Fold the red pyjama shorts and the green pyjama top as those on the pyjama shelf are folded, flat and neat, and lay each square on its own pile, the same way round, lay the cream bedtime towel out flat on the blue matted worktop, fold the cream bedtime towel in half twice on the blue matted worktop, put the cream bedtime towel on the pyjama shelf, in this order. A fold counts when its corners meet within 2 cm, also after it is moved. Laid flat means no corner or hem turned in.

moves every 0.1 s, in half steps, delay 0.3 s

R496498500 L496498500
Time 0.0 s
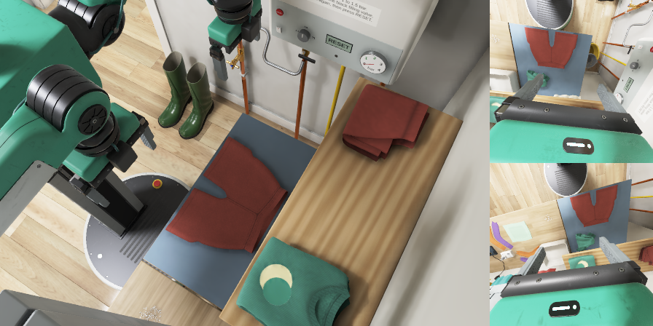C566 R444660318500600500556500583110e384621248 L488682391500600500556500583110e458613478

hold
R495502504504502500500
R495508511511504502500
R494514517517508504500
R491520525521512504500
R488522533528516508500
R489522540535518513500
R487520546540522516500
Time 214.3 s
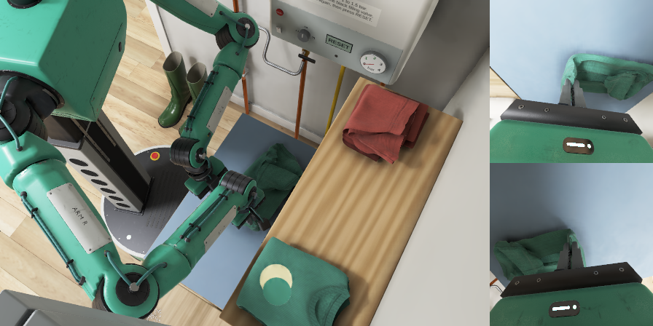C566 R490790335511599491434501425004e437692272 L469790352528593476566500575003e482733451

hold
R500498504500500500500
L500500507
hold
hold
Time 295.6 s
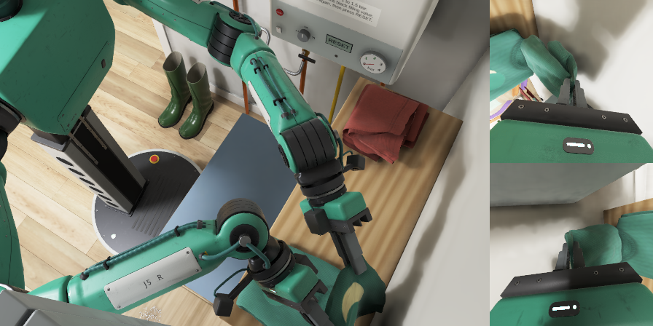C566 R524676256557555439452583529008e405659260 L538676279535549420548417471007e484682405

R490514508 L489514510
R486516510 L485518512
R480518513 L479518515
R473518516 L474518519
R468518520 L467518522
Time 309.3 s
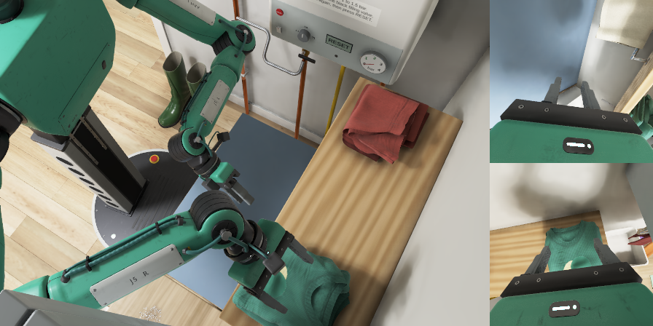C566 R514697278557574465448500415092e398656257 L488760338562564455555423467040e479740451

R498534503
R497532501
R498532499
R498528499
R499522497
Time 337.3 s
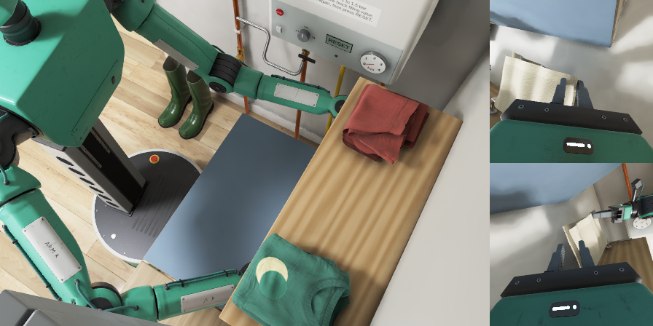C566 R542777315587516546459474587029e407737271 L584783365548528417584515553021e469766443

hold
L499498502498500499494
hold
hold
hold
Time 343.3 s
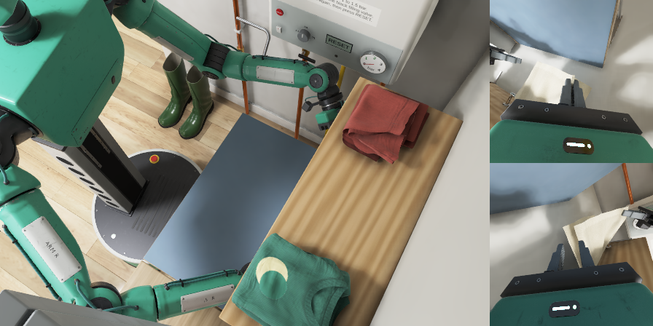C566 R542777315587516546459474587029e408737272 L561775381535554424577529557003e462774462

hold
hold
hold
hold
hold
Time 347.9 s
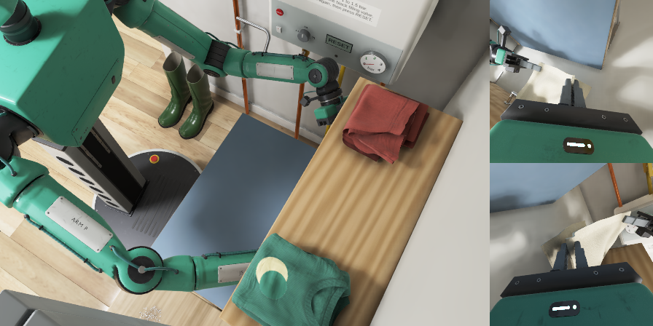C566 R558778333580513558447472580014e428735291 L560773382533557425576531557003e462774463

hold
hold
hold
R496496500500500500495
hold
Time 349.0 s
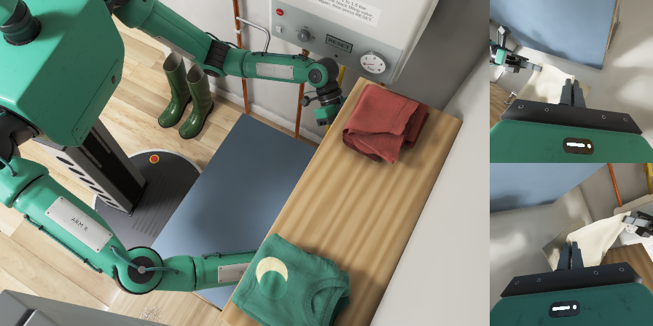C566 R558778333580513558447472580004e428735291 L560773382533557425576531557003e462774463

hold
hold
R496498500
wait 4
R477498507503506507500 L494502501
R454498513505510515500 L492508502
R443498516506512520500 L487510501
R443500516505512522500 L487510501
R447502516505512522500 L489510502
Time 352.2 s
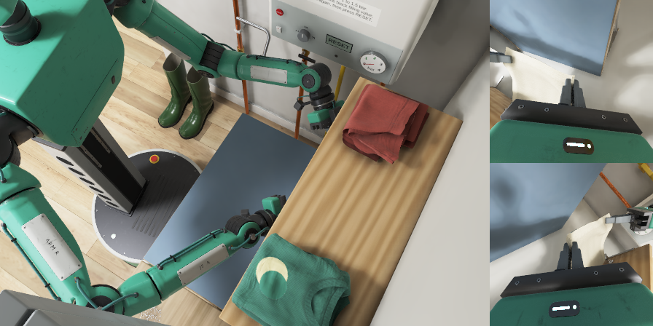C566 R530779341581540543480450584004e410730270 L556779383533557425576530557003e458777465

hold
hold
hold
hold
hold
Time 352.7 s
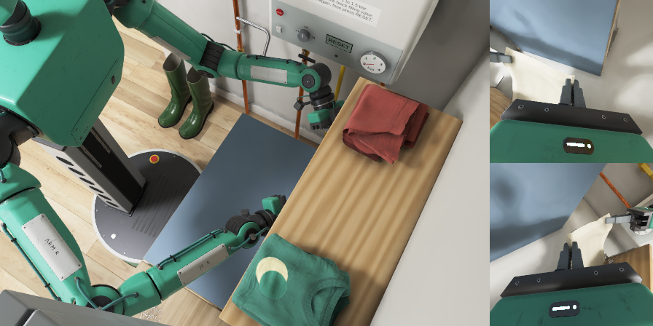C566 R530779341581540543480450584004e410730270 L556779383533557425576530557003e458777465

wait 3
R479504508504502509500 L476504511505498508500
R458512514505504518500 L455510519508498514500e485510509
R446514518506502520500 L444514524511498516500e479512510
R445516519506502520500 L443516523511496516500e480510513
R446516518506502520500 L443516523510496518500e482510517
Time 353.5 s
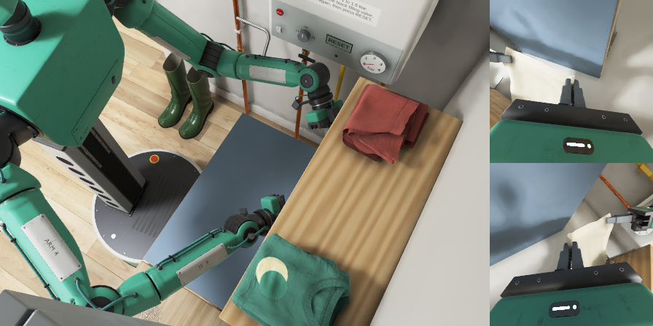C566 R528780342580543543483448584004e410730270 L553780384532560426575532558003e457777466

R446518518504502519500e501476491 L441518522510496518500
R443518518503502521500 L438518522510496518500
R442518517505500522500 L436516523510496518500
R439518518505500522500 L433518524510496518500
R439520518503500521500 L432518521510496518500
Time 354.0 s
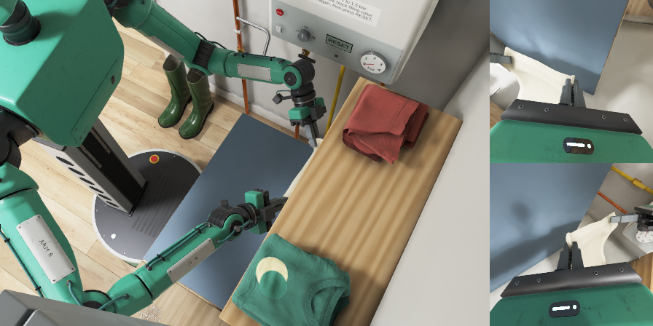C566 R514785347572554544494442581004e408725266 L538785390524570433567537564003e450781470

R439520518503500521500 L432518521510494518500
R439520518503498521500e508470495 L433518524509494520500
R439518518503498521500e507476497 L433520524509496520500
R439518518503500521500e504482498 L434518522508498517500
R438520520503500521500e504490500 L433518524508498517500
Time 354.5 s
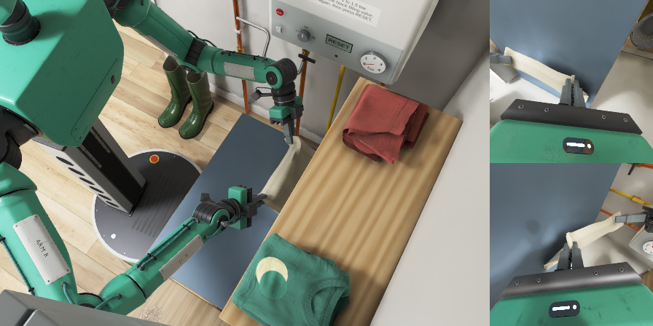C566 R498791351560566546506439579004e406720263 L520791396514579441558542570003e442784476

R438518520502498520500e504490500 L433518524508496517500
R439518521502498520500e504492500 L436518523508496517500
R439520521502500520500e504494500 L438520522508498517500
R442522520503500518500 L441522522508498517500
R447522521504500517500 L444522521506498516500
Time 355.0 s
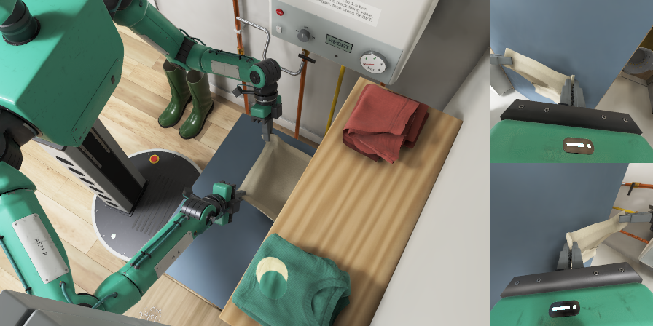C566 R482796356546574548516439578004e406717262 L502796401502585447549545575002e433787481

R448524519504500517500 L449522520508500514500e472506506
R449524520504500517500 L451522521508500514500e476504508
R452524519504502517500 L452524519508500514500e486496526
R455524519503502514500 L457524520506500513500e496490540
R471514512502500508500 L474514512504500509500e502490527
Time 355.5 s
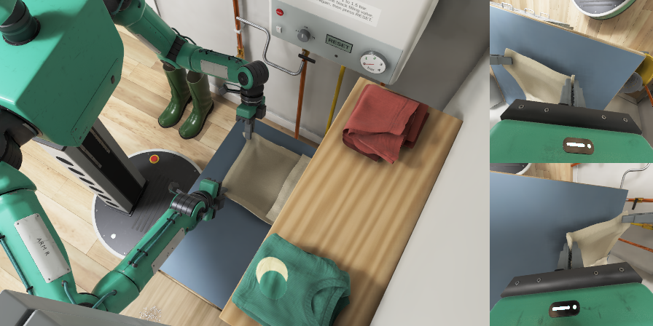C566 R468803361533579551526440576004e406718263 L488803407490588453541547578002e424789484

L490504505
hold
R498498499
hold
hold
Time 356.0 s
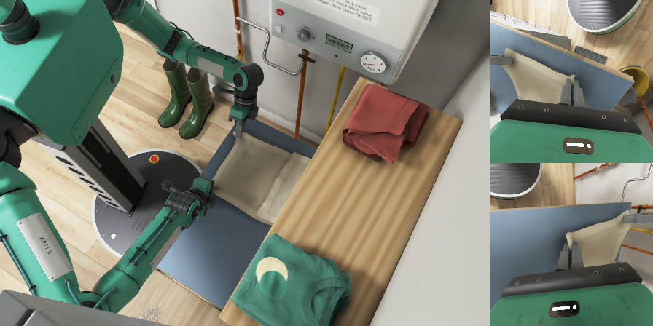C566 R461807364527581552531441575004e406720263 L480807410483588456538547580002e421787491

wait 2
R497496501 L499496502
R497488501e504486500 L499488502e504492498
R498474499e506472502 L499474502e504476498
R497460501e504458500 L497460501e504462498
R496450500e503452499 L497450501e504458498
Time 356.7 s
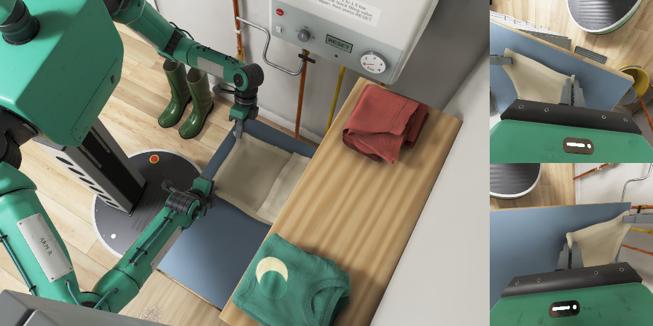C566 R461806364527581552531441575004e406719263 L481806410483588456538547580002e422787491

R497448501e501452498 L499446502e507458497
R497454501e502456501 L499452502e504458498
R497456501e502456501 L499456502e504458498
R497456501e502456501 L499458502e501458498
R498456499e502456501 L499456502e504458498
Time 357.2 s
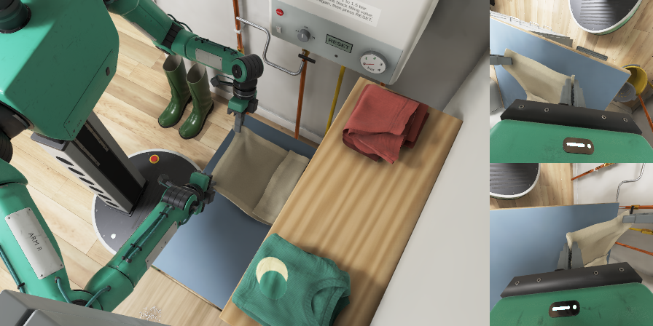C566 R461795364527581552531441575004e406710263 L481795410483588456538547580002e422778491

R498460499e503458502 L497458501e501458498
R497458501e503456502 L497458501e501458498
R497456501e503456502 L497456501e503458499
R497460501e503460502 L499460502e501460498
R497472501e502466504 L499472502e498462499
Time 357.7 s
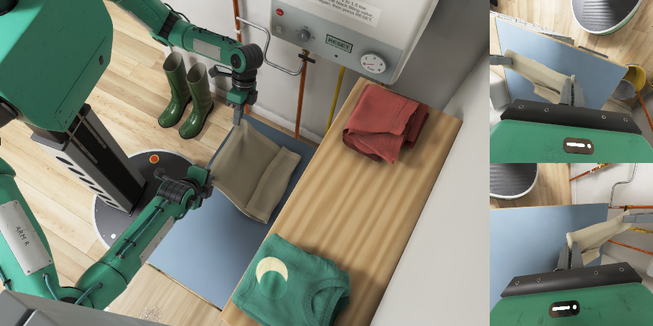C566 R461784364527581552531441575004e406699263 L480784410483588456538547580002e422767491

hold
hold
L499498502
hold
hold
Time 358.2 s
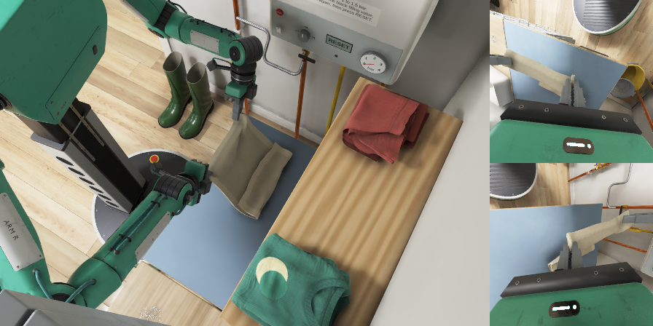C566 R461777364527581552531441575004e407690263 L480777410483588456538547580002e421757491

hold
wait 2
R519476493494492501500 L504478500501490503500e517492506
R542456486489482502500 L509458501502480508500e532486513
R554450487486478503500e564410526 L512452503502474511500e540484516
R551452490485478502500e549432527 L513454506501474513500e540484519
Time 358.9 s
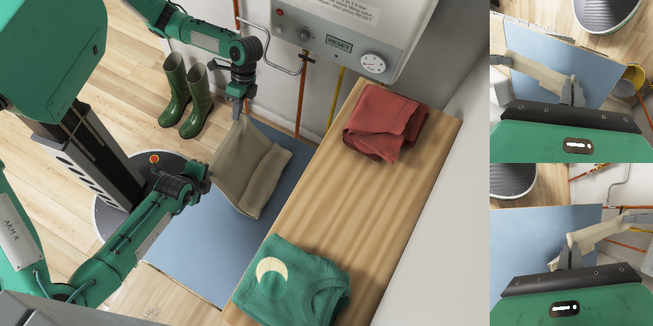C566 R461777364527581552530441575004e407690263 L481777410483588456537547580002e422758491

R548452492485478502500 L511452505500476512500e539480520
R548450492486476503500 L508450503500476512500e538478522
R544452495486476503500 L505452503501474510500e538478522
R544454497486478503500 L507454504502474511500e537476524
R544456502485478502500 L507454507501476513500e537474524
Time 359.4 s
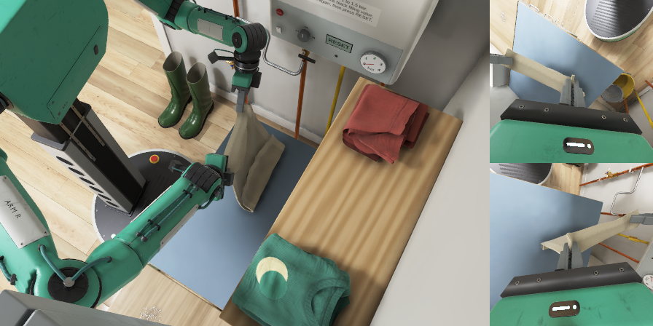C566 R476763361513588546513453587004e421669270 L484763410484586452512550586002e432752497

R543456504486478500500 L505456508500476512500e533474523
R539458506485476498500 L502458508499474509500e519484515
R540456509487476494500 L499456509500474507500e510492504
R540458511485476493500 L499456509500474507500e511488512
R542458512485476493500 L498456511500472507500e518478523
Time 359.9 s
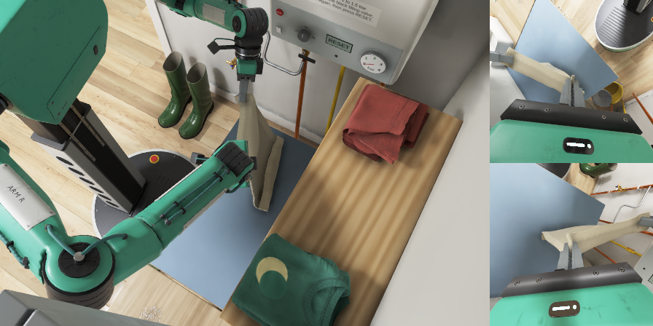C566 R487753362504593538497463593004e428664277 L486753411486585450490549586002e439747502

R542458515485476493500 L497458512500472507500e514484519
R543460518485476493500 L497458512498474506500
R542460520487474491500 L495458511498474506500
R541462521487476491500 L495460511501474506500e513486513
R540464523487476491500 L496462510501472506500e519474526
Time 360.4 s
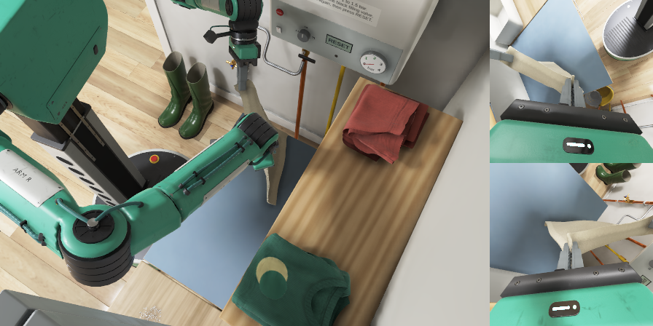C566 R500741367502597526471476593004e438656290 L486741414494584446465549580002e441744507

R540464526485476493500 L496462510500472507500e516478520
R539466527485476493500 L495464511498474506500e510492504
R538466526485476490500 L498466511498474506500
R535470527487474487500 L497470508500472507500
R536470530489474484500 L497470508501472506500e516484508
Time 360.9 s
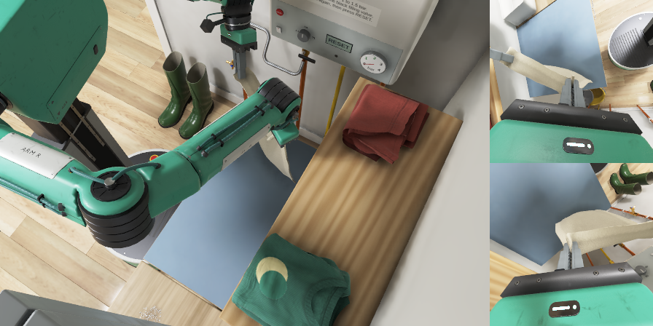C566 R510732373502599516452487587004e443653300 L486732416502583445446547570002e444740511

R536472533492474483500 L497470508502472504500e521472523
R537472535492474483500 L497472508501472503500e519476515
R536476537492474483500 L497474508501472503500e515490502
R537476538490474482500 L498476506500470504500e519484507
R537476538490474482500 L500476504500470504500e524472515
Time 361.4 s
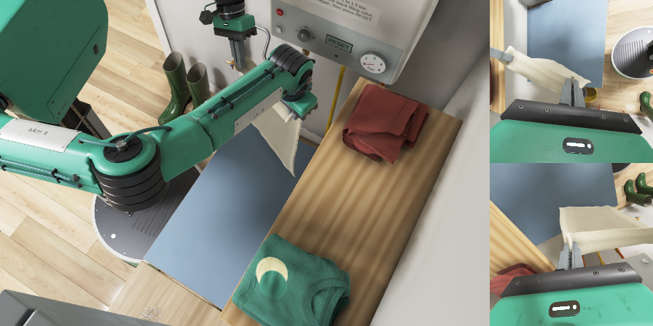C566 R520725383510599509432501573004e448649314 L487725418512583446429545554002e446737512

R535480539492476483500 L498478506501474503500e520478510
R521486523496486488500 L497486505501484503500
hold
R502498494
hold
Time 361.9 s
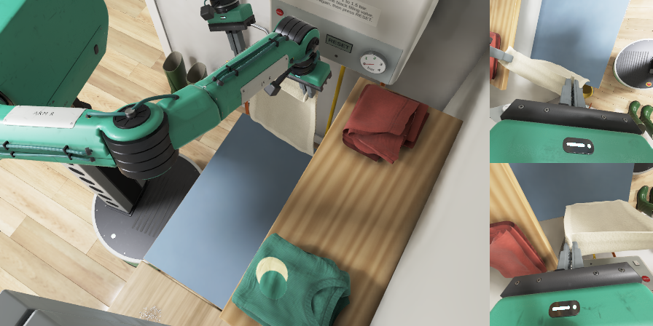C566 R529720394521598505418515556004e451648326 L488719420523583449417544535002e451732515

hold
R500498496498500496500
hold
hold
hold
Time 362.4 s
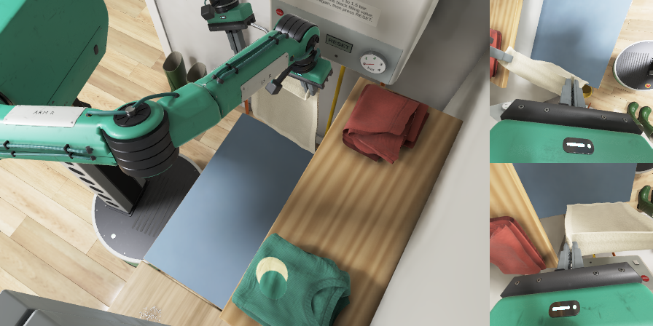C566 R529719394522597506418515555004e452648327 L488719420523583450417543534002e451732515

hold
hold
hold
hold
hold
